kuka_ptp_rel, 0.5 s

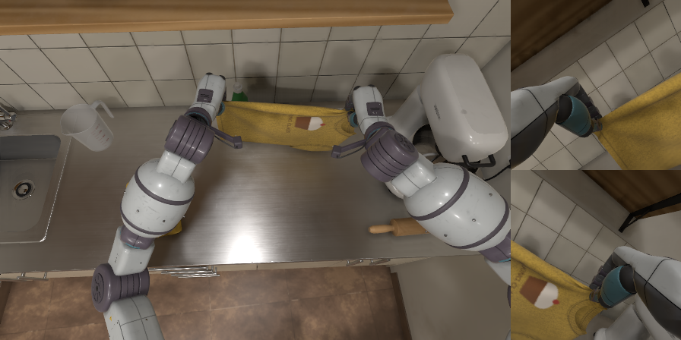R joints 124 31 -78 93 -145 68 -116, 947 -29 288, 50 3 -86, 86 6 50, 0, tips 21 45 154, 29 65 155, 6 65 155. L joints 94 43 -30 96 33 -73 30, 930 340 288, 50 3 -87, -86 -5 -50, 0, tips 21 -46 154, 28 -64 155, 7 -60 154. Torso joints 391. Camera 440 171 941, 40 6 -91, 14 -99 0

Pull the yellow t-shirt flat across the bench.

R: PTP_REL {A1 -1.08, A2 0.87, A3 -0.85, A4 6.87, A5 -2.63, A6 7.84, A7 6.44}
L: PTP_REL {A1 -3.38, A2 2.48, A3 1.48, A4 1.83, A5 4.92, A6 2.37, A7 -2.97}
